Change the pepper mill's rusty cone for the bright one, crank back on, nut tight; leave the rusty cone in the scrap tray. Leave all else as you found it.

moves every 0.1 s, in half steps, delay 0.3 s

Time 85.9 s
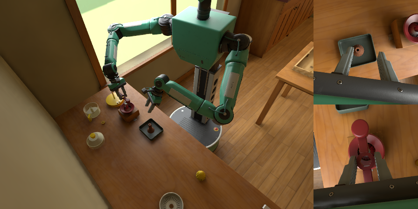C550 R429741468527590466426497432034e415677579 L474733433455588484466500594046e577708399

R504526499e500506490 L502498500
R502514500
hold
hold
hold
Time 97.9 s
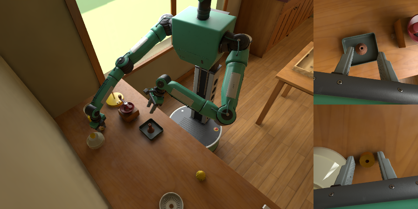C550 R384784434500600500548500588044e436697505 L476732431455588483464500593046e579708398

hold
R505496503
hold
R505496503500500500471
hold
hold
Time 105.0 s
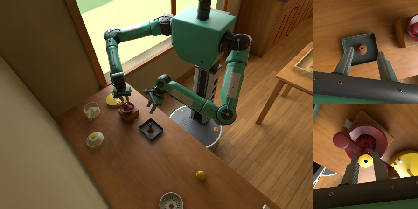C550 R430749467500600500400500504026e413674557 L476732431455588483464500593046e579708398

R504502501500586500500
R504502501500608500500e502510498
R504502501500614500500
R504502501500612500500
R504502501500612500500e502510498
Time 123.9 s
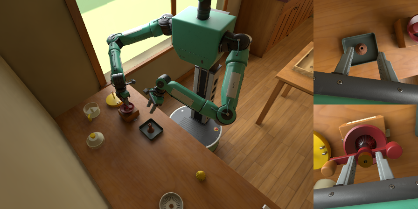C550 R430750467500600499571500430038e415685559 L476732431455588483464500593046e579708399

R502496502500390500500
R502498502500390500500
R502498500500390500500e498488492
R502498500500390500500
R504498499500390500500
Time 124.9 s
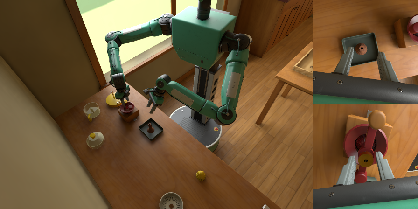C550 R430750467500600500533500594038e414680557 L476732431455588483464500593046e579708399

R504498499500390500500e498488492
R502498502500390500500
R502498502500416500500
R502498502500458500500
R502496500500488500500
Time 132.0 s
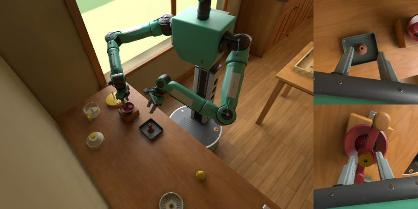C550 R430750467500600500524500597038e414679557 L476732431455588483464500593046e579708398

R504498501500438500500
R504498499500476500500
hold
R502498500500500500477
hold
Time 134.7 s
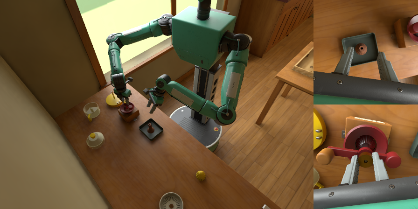C550 R430750467500600500582500443026e415684558 L476732431455588483464500593046e579708398

R504498499498608502500
R504498499500602500500
R504498499500566500500
R502498500500528500500
hold
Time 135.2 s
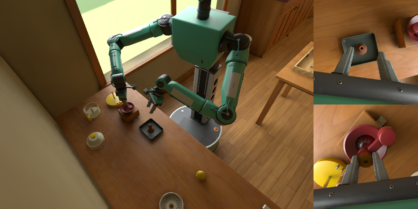C550 R430750467499600500498500400026e415687559 L476732431455588483464500593046e579708399

hold
R502498500500502500515
hold
hold
hold
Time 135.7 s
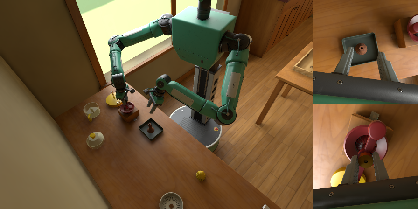C550 R430750467500600500470500405027e416689559 L476732431455588483464500593046e579708399

R504496501500500502508
R504484501
R502468502
R501450504e492474502
R499442506498498500500e493472504
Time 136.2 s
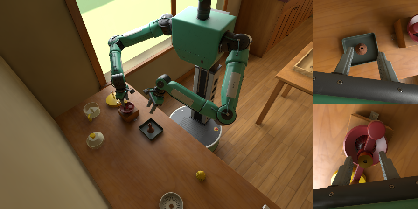C550 R430750467500600500469500405050e416689559 L476732431455588483464500593046e579708399

R493446514499492504500
R487458523498484511500
R482470531497474515500
R478480538498468517500
R474484541498468519500
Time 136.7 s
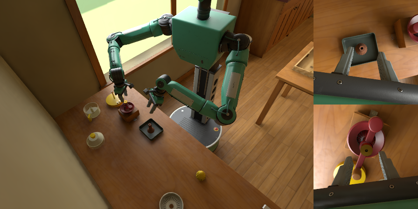C550 R429739469498600500471499404050e414684561 L476732431455588483464500593046e579708399

R474484541497468521500
R475484543497466521500
R475486543498466519500
R475486543498468519500
R475486543496468519500
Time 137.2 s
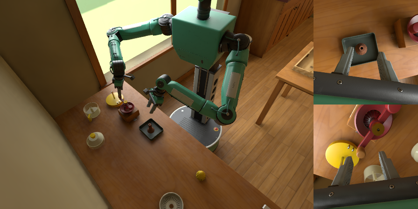C550 R422734478483598494499494400050e414679573 L476732431455588483464500593046e579708399

R475484543496466519500
R476484540496468519500
R479486535498472517500
R484490528499478515500
R491492516500486508500
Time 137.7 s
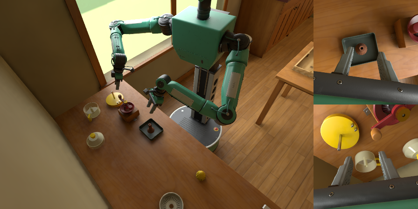C550 R415731488470594485527493404050e417674590 L476732431455588483464500593046e579708398

hold
hold
hold
hold
hold
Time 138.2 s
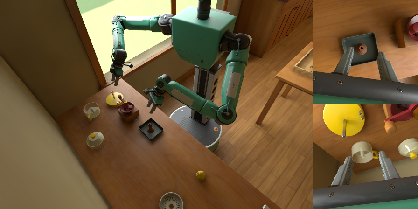C550 R410728495463590476547496412050e421670600 L476732431455588483464500593046e579708398

hold
hold
hold
hold
hold
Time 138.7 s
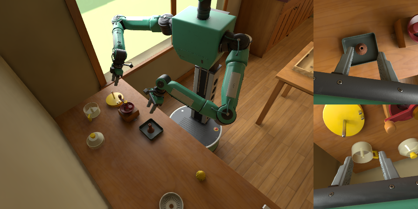C550 R410728495463590476546496411050e421670600 L476732431455588483464500593046e579708398

hold
hold
hold
hold
hold
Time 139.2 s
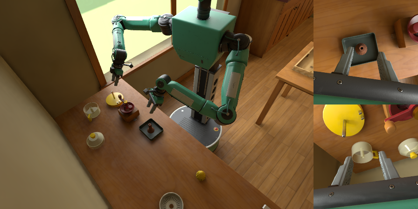C550 R410728495463590476546496411050e421670600 L476732431455588483464500593046e579708398

done
